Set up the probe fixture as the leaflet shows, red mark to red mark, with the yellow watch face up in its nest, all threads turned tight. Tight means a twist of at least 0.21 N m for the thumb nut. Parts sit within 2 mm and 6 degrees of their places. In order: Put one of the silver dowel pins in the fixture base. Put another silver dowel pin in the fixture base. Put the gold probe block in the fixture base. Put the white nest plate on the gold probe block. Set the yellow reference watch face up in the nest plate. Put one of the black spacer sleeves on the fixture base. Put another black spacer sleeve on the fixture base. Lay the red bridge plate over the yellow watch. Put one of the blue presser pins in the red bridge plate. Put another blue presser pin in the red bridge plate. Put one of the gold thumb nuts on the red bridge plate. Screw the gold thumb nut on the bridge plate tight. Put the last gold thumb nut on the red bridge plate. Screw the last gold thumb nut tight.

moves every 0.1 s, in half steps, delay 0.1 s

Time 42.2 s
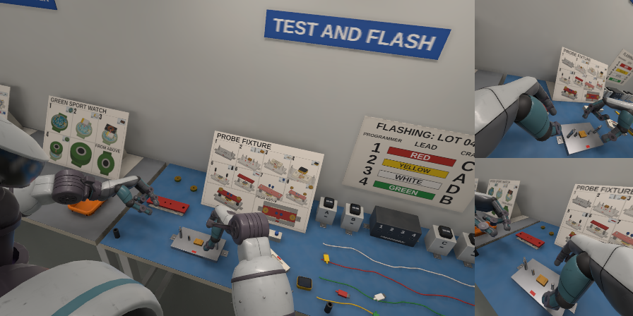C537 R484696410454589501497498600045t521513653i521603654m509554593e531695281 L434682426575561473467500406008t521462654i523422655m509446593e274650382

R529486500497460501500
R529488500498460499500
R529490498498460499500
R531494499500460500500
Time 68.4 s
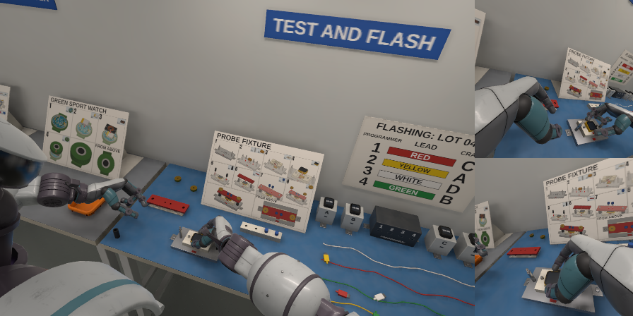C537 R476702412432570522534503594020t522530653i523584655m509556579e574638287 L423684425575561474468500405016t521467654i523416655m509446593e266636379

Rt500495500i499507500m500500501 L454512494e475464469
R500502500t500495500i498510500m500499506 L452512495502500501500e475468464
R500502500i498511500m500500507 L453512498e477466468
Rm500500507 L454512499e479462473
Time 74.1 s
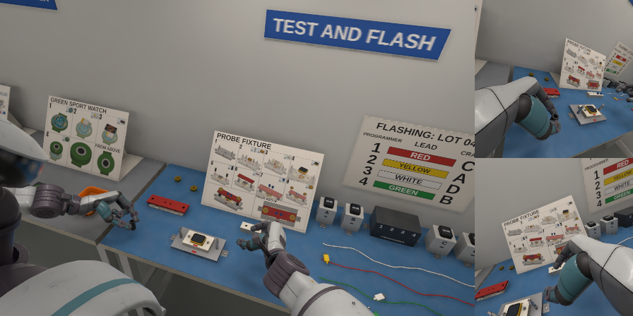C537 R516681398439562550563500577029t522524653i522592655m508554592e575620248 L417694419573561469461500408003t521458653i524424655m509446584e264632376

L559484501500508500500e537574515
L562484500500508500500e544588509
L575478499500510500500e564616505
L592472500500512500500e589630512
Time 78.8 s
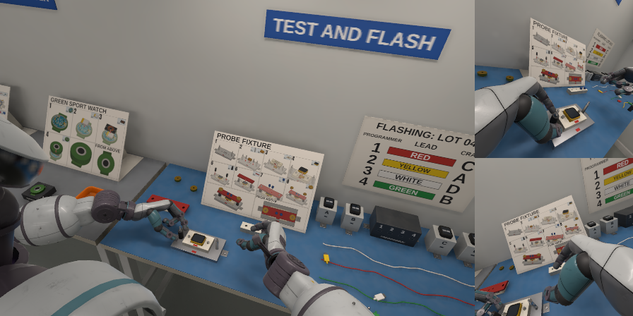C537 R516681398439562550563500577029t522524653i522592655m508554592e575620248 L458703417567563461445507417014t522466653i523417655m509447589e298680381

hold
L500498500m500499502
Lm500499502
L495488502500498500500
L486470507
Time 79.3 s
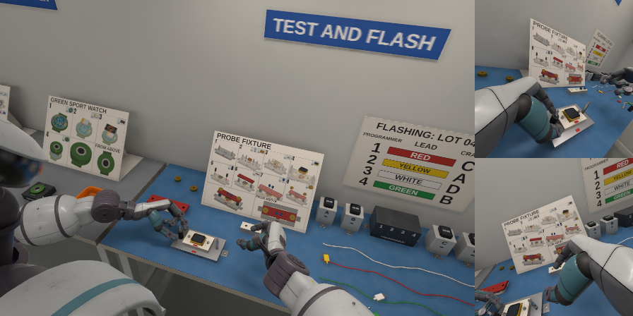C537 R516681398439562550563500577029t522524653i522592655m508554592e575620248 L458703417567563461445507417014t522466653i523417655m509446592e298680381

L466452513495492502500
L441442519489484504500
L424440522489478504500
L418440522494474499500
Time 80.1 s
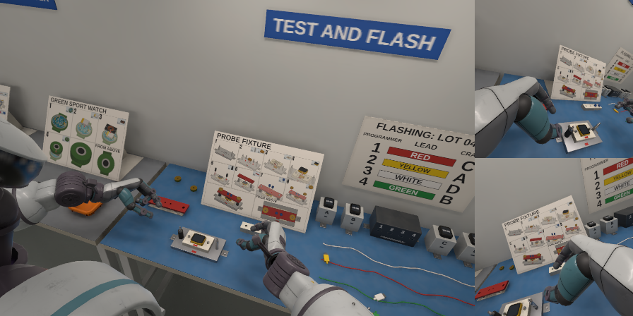C537 R516681398439561550563500577029t522524653i522592655m508554592e575620248 L435683425575561473466500406015t522466653i523417655m509446593e280667372

hold
hold
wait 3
R499500502
R498498504
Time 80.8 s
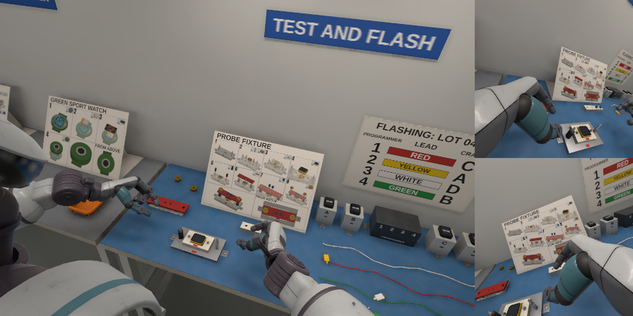C537 R516681398439562550563500577029t522524653i522592655m508554592e575620248 L434682425575561474467500406015t522466653i523417655m509446593e279666372

R498498505
R498498505500498500500e499508502
R497498507e497516501
R496498509e498516504
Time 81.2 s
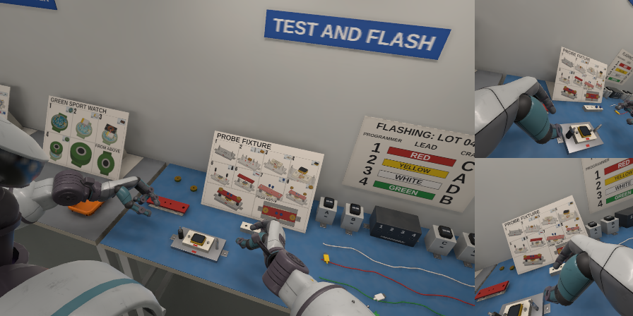C537 R515681399439562550563500578029t522524653i522592655m508554592e575621249 L434682425575561474467500406015t522466653i523417655m509446593e279666372

R496498509502500501500e498514504
R497496512e497518503
R497496512502500501500e497520503
R497496512502500501500e495524502
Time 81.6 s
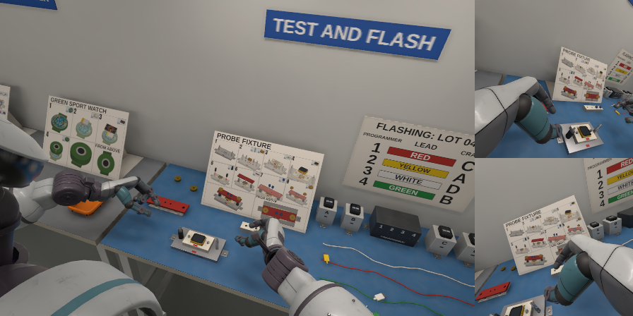C537 R515680401438561550563500578029t522524653i522592655m508554592e574624250 L434682425575561474466500406015t522466653i523417655m509446593e279666372

R497496512e495526502
R499494513504500502500e493528501
R500496513e492532498
R501494512504500502500e490532498
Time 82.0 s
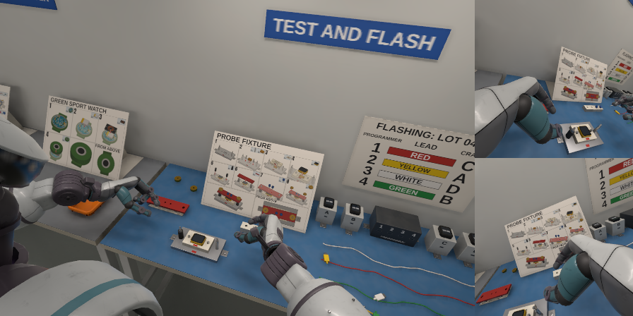C537 R514679404438560550562499578029t522524653i522592655m508554592e573629250 L434682425575561473466500406015t522466653i523417655m509446593e279666371

R502494510e488532497
R505494509503500503500e486534496
R507494510503502503500e485536493
R509496509e484540493
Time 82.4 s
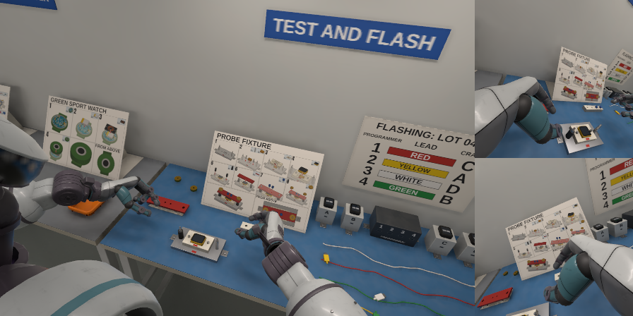C537 R515678406437558551562498578029t522524653i522592655m508554592e571636250 L434682425575561474466500406015t522466653i523417655m509446593e279666372

R513496506504504502500e483540490
R516498503503504503500e481540485
R520498500503504503500e477540483
R525496498503504503500e476538480
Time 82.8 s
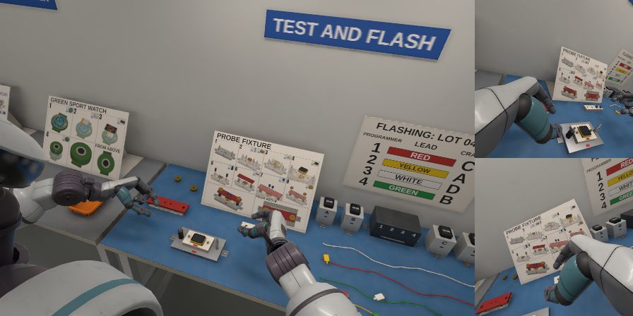C537 R517677407437556554564498577029t522524653i522592655m508554592e568644248 L434682425575561473467500406015t522466653i523417655m509446593e279666372

R527502495503506503500e475540478
R530502492501506503500e472540474
R534502487501506503500e469540472
R538502484501508503500e468538470
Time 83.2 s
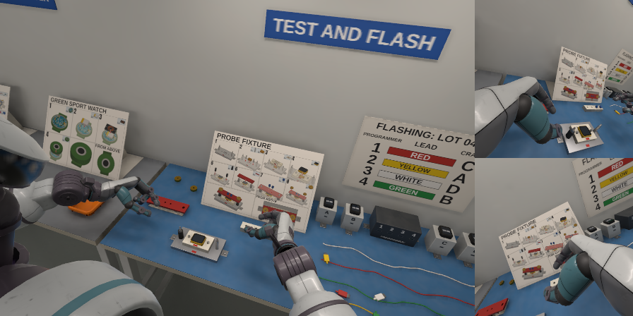C537 R523677407437554557567499575029t522524653i522592655m508554592e563651243 L434682425575561474466500406015t522466653i523417655m509446593e279666372

R542506480501508503500e467536465
R545506474501508503500e466532464
R549510470501510503500e463530461
R551510466501510503500e461530460
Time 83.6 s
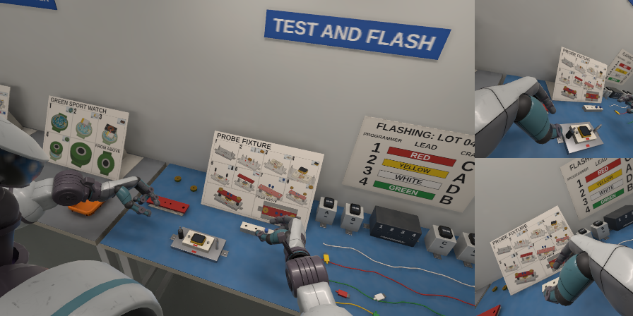C537 R532677402439552560570500571029t522524653i522592655m508554592e556658236 L434682425575561473466500406015t522466653i523417655m509446593e279666372

R552510462499510502500e461526460
R552510458499510502500e462522458
R554510454498510499500e463518457
R554514450498510499500e461516456
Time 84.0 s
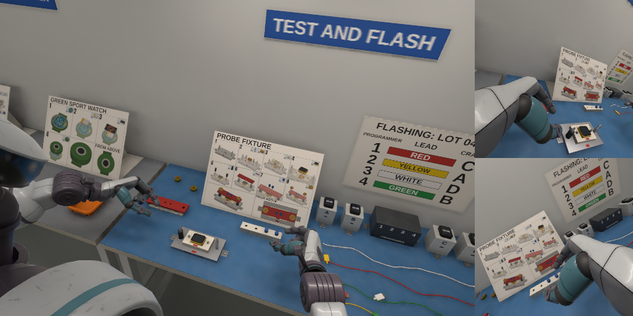C537 R543679395443551565575501566029t522524653i522592655m508554592e548663227 L434682425575561474466500406015t522466653i523417655m509446593e279666372

R555512448498510499500e461512456
R554512444498510499500e461510456
R553512443498510499500e461508456
R551512442496508498500e464504459
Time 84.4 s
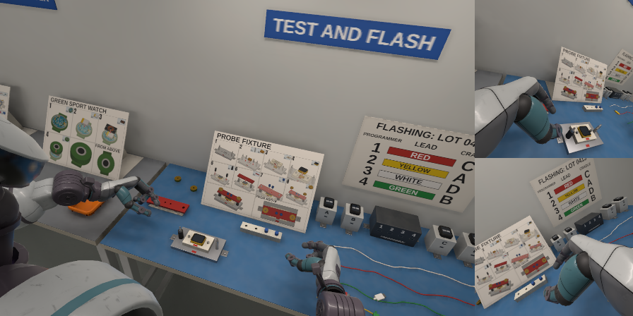C537 R555682383448552568580501560029t522524653i522592655m508554592e540666218 L434682425575561473466500406015t522466653i523417655m509446593e279666372

R549508441496508498500e466500460
R548508438496508498500e466498460
R545508439496510498500e467496461
R543506440497508497500e469494462
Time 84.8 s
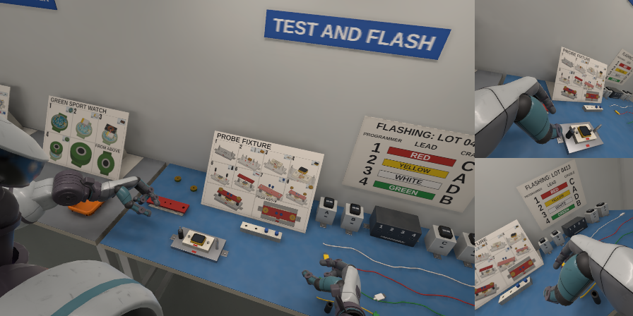C537 R565684371453554570584502555029t522524653i522592655m508554592e532666209 L434682425575561473466500406015t522466653i523417655m509446593e279666371

R537506442497508497500e472492465
R534504445497506497500e473492468
R530502448496506498500
R529502452496506498500
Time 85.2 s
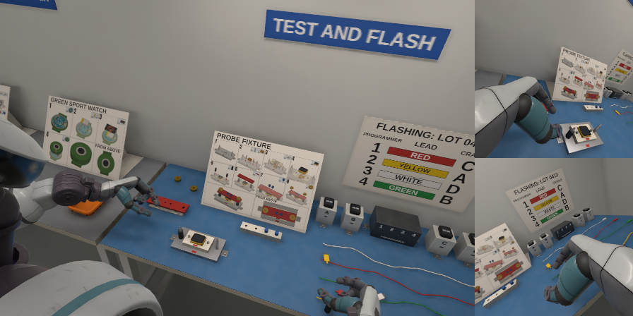C537 R574685358458556571587501550029t522524653i522592655m508554592e526664202 L434682425575561474466500406015t522466653i523417655m509446593e279666372

R526502457497506497500
R522500462497504497500
R518500466496504498500
R516500470
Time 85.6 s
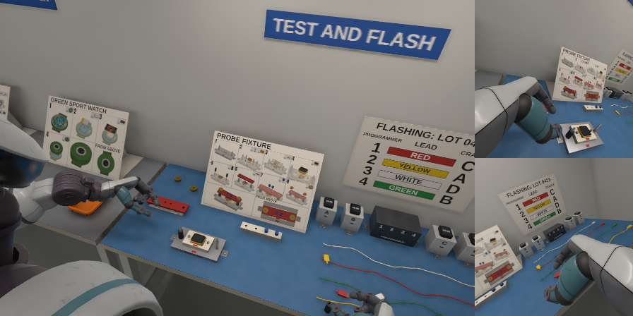C537 R579685350462558572588500547029t522524653i522592655m508554592e522662197 L434682425575561474466500406015t522466653i523417655m509446593e279666372

R513500475498502499500
R510498483499502497500
R507500490
R502500495
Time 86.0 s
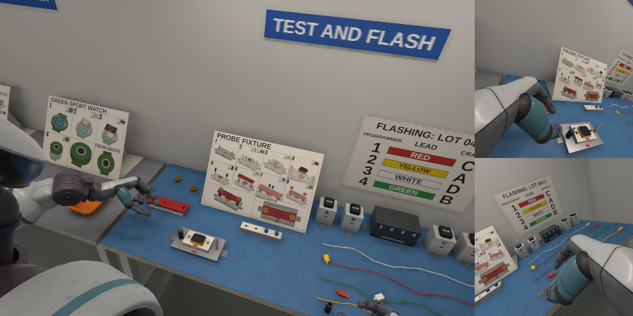C537 R582685343464560572589500545029t522524653i522592655m508554592e519661194 L434682425575561474466500406015t522466653i523417655m509446593e279666372

hold
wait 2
Rt499503500i500497500
Rt499505500i500495500
hold
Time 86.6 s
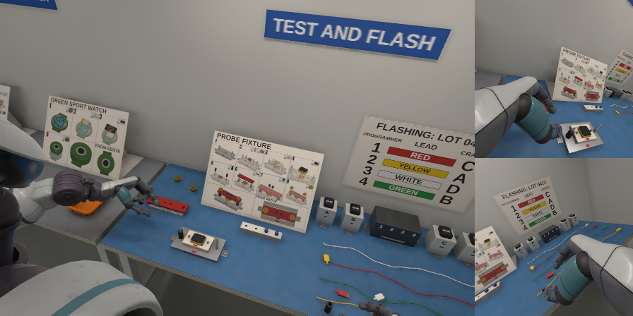C537 R582685343465560572590500545027t522525653i522591655m508554592e519661194 L434682425575561474466500406015t522466653i523417655m509446593e279666372

Rt500504500i501495500
Rt500504500i500495500
Rt500501500i500498500
Rt501506499i501495499m500500498
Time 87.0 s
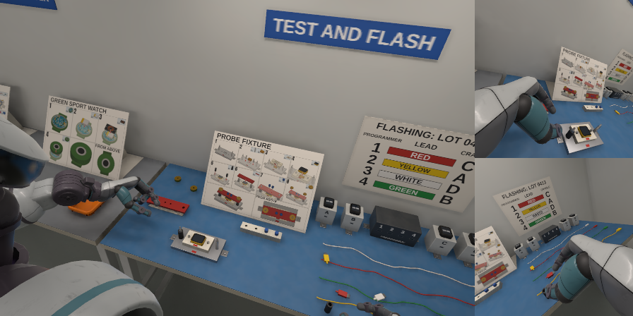C537 R582685343465560572590500545018t521531653i523585655m508554592e519661194 L434682425575561474466500406015t522466653i523417655m509446593e279666372

Rt500502500i500499500m500500501
R498512505t500502500i500497500m500501500
R493534516t500499501i500502501m500501502
R488554527499500502500t500499500i500501500
R483564536i500501500
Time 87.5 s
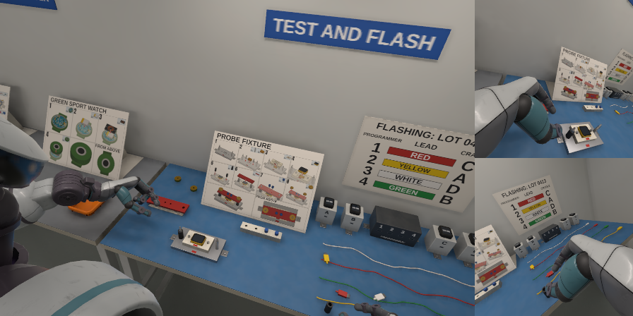C537 R582687343465560572589500545015t522533653i523583655m508554592e519662195 L434682425575561474466500406015t522466653i523417655m509446593e279666372

R482564540
R478556543
R480544539500500500500
R483532532
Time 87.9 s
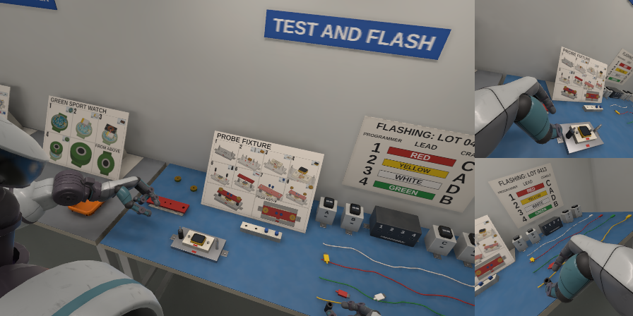C537 R578701352464560571589501545017t522532653i523584655m508555593e519669201 L434682425575561474467500406015t522466653i523417655m509446593e279666372

R489520519
R494510508
hold
hold
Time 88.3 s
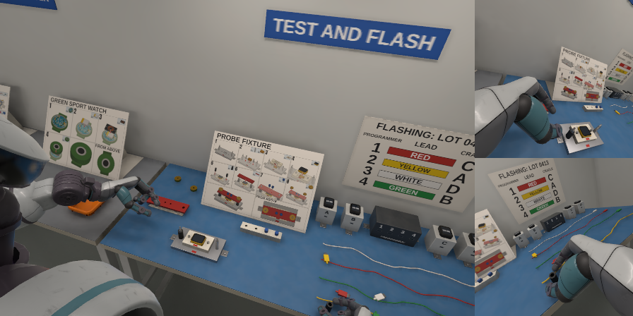C537 R575706357464560571589501545017t522532653i523584655m508555593e518674205 L434682425575561474467500406015t522466653i523417655m509446593e279666372

Rt500501500i500499500
Rt500505500i500495500
hold
Rt500504500i500495500
Rt500504500i501495500
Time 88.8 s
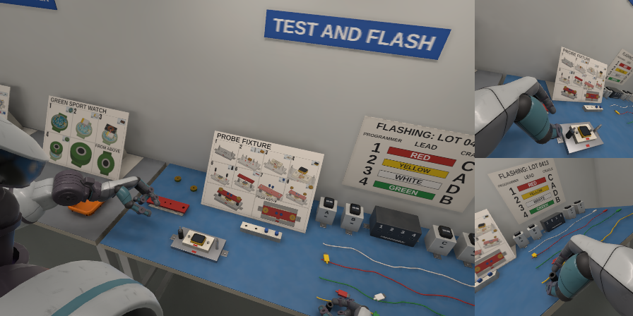C537 R575706357464560571589501545012t522536653i523581655m508555593e518674205 L434682425575561474467500406015t522466653i523417655m509446593e279666372

Ri501495500
Rt500504500i501495500
Rt499504500i500495500
Rt500501500i500499500
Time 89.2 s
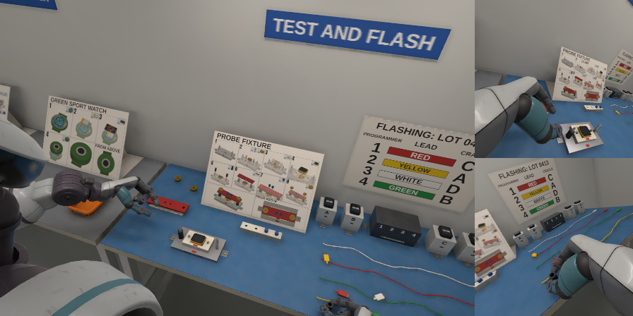C537 R575706357464560571589501545005t522539653i524575655m508555593e518674205 L434682425575561474466500406015t522466653i523417655m509446593e279666372

Rt500504499i500496499m500499497
R500498500i501496498m500499496
R500480500t500506498i501494498
R495458502500498500500m500500496
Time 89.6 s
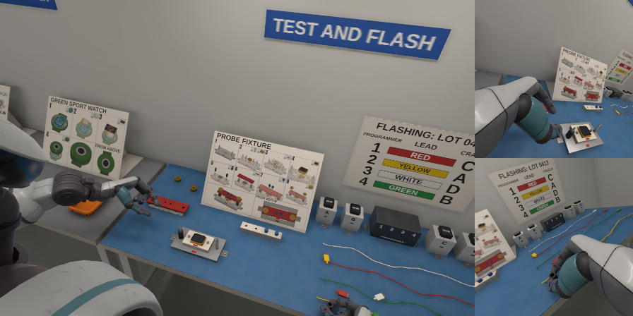C537 R575706357464560571589501545004t522540653i524575655m508554592e518674205 L434682425575561474466500406015t522466653i523417655m509446593e279666372

R472454518500492500500m500500496
R441464537500484500500t501505499m500500496
R419474551500478500500m500500496
R410478558500474500500
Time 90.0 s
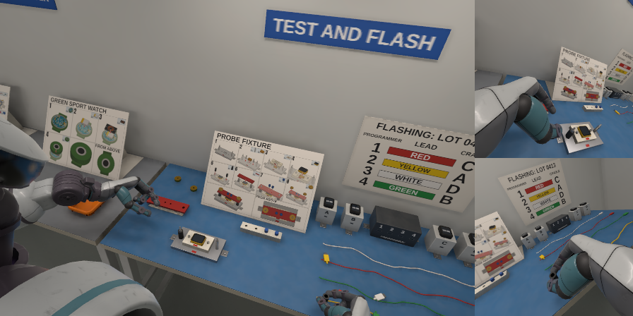C537 R569698361460560569587501550003t521541653i524574655m509554586e521672205 L434682425575561474466500406015t522466653i523417655m509446593e279666372

R404482560500472500500
R404482560500472500500
R404480560500472500500
R404482560500472500500
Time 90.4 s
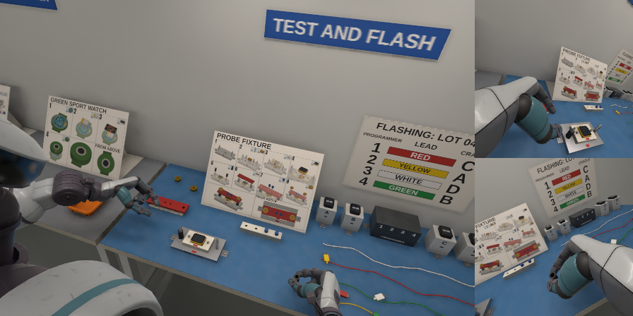C537 R549694373448561560576501565003t521540653i524574655m509554584e529671212 L434682425575561474467500406015t522466653i523417655m509446593e279666372

R403482559502472501500
R403482559502474501500
R404482560500474500500
R404480561500472500500
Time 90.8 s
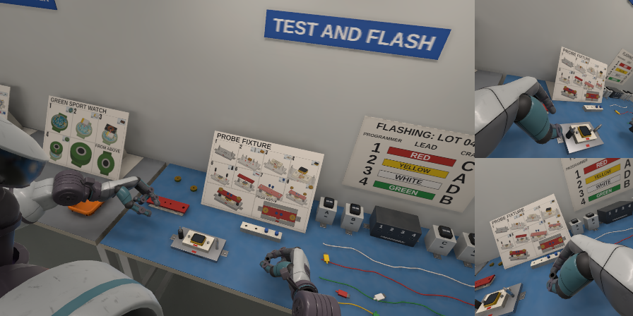C537 R529690385437560549562500578003t521540653i524574655m509554584e537673223 L434682425575561474467500406015t522466653i523417655m509446593e279666372

R404480561500472500500
R404482561499472502500e510538595
R404484560499474502500
R407486559500474500500
